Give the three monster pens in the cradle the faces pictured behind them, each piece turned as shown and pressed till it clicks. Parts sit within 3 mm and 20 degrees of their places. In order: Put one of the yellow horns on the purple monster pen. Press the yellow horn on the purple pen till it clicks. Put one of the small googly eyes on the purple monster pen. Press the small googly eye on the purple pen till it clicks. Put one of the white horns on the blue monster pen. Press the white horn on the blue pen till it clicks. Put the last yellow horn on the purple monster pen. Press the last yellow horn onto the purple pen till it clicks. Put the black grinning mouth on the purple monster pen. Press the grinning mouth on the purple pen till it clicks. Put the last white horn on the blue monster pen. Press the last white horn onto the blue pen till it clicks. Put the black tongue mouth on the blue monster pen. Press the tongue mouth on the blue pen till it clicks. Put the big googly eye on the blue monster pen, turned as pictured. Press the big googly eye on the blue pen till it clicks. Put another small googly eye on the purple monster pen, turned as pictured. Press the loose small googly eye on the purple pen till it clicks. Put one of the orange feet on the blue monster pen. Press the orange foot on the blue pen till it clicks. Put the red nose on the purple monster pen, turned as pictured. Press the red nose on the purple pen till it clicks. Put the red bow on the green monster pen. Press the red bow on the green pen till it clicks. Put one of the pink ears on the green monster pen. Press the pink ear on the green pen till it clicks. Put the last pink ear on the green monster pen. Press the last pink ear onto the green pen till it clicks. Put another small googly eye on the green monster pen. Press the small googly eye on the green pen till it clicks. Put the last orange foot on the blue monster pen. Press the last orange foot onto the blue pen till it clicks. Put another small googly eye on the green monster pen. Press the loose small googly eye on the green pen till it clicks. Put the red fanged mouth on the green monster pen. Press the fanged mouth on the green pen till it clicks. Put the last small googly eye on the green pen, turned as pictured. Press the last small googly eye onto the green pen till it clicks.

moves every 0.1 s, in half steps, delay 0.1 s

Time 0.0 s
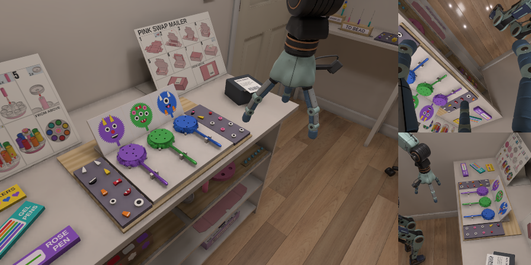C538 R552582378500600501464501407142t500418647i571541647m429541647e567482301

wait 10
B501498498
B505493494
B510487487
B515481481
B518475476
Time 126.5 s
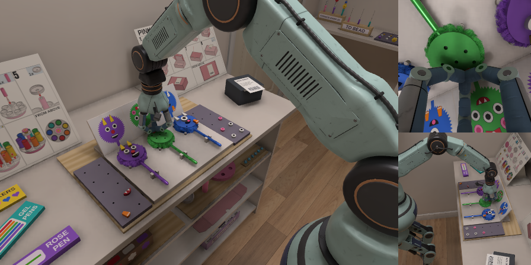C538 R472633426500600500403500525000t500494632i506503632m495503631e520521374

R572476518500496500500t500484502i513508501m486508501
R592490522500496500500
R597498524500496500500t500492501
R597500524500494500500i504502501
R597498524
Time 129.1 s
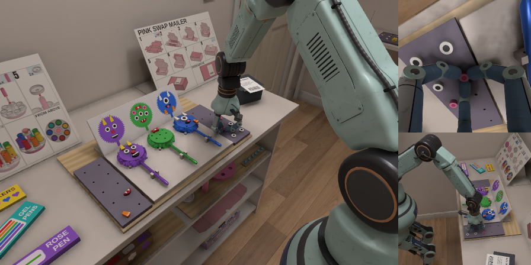C538 R528642440500600500401500515011t500486633i511506634m487507633e545514386

Rt500504496i493496494m507496494
hold
R500498500i494497496m506497496
R500488500
R500474500
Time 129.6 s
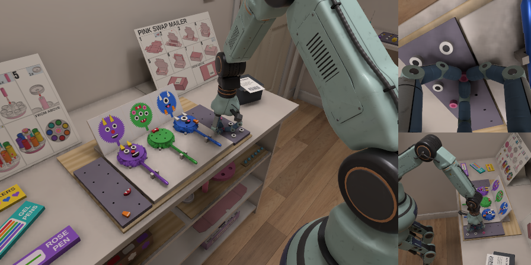C538 R528642440500600500401500515010t500486632i510506632m488507632e545513386

R498456499500498500500
R489442496500496500500
R462444488500492500500
R433456479500490500500
R412476473500488500500
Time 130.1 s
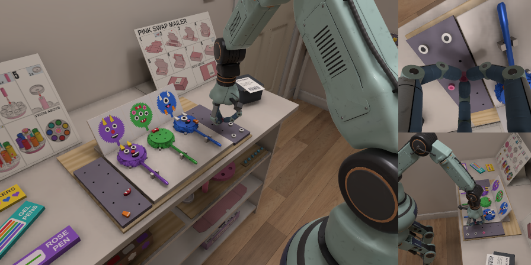C538 R525630439500600500401500512010t500486632i510506632m488507632e545507380

R405492468500488500500
R404502466498490499500
R403502468500490500500
R403500468499488502500
R405500468499488502500
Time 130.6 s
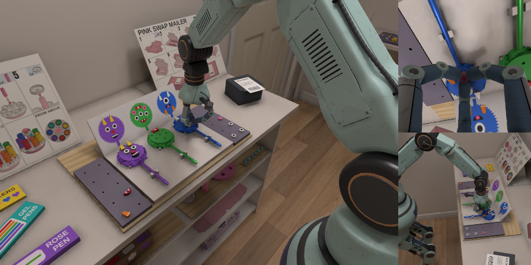C538 R497627430501600500400501501010t500486632i510506632m488507632e532509374

R404500470500490500500
R409502470500490500500
R420504473499490502500
R436506478499492502500
R456512486499494502500
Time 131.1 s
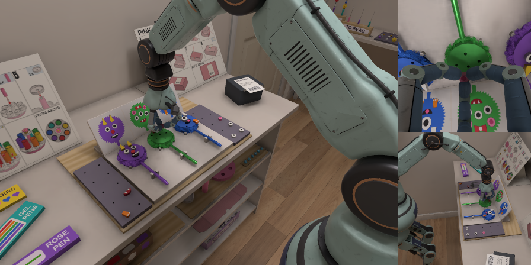C538 R475628422501600500400501492010t500486632i510506632m488507632e523514371

R477516493
hold
hold
R500500500
hold
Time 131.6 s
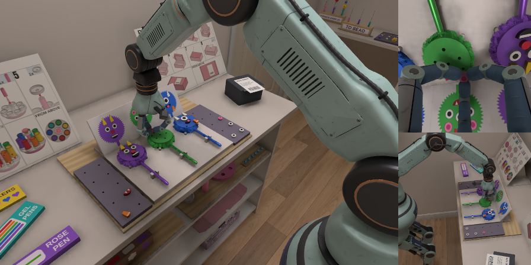C538 R469630420500600500401500489010t500486632i510506632m488507632e520518371

R500502500
R503506499
R504514499
R502514501
R499512504
R497510501
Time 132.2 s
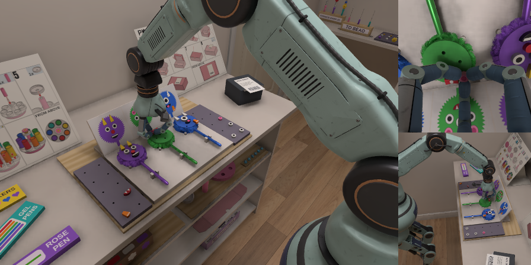C538 R469632420500600500401500489010t500486632i510506632m488507632e519519371

R500510500
hold
hold
hold
Rt500502499i497498498m503498498
Rt500499500i499500500m501500500
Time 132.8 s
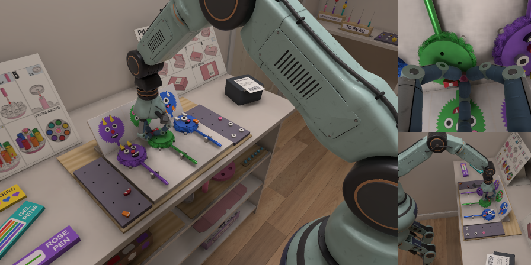C538 R469634420500600500401500489010t500486632i510506632m488507632e519520372

Rt500498500i502501500m498501500
Rt500496500i503502500m497502500
hold
Rt500499500
Rt500499500i503502500
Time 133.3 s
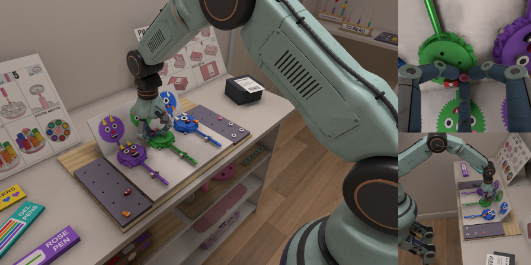C538 R469634420500600500401500489017t500482632i513507632m485508632e519520372

hold
R500496500
R500488500t500500501
R500486500t500500501m499500501
hold
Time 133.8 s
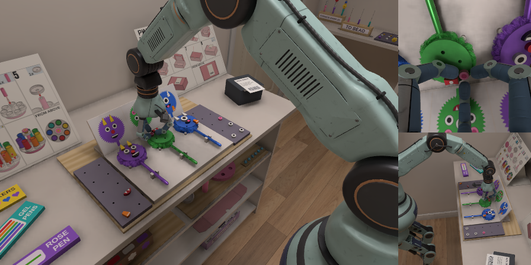C538 R469632420500600500401500489020t500482632i516509632m485509632e519519371

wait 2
Rt500505500i496498500m505498500
hold
Rt500505500i496498500m505498500
Rt500504500i496498500m505497500
Rt500504500i496498500m505497500
